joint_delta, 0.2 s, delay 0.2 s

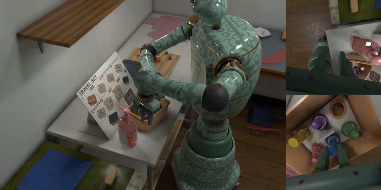R joints 69 8 -83 103 105 -121 23, 361 32 872, -2 1 -100, -94 -35 1, 20. L joints 133 55 -125 115 -101 93 -117, 433 277 1036, -1 0 -100, 62 -78 -1, 28. Torso joints 320. Base. Camera 556 1162 1898, -10 -77 -63, -99 14 -2

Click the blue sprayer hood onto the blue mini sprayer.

R470498505485466503479480 L498499500497501499498500 B500500500
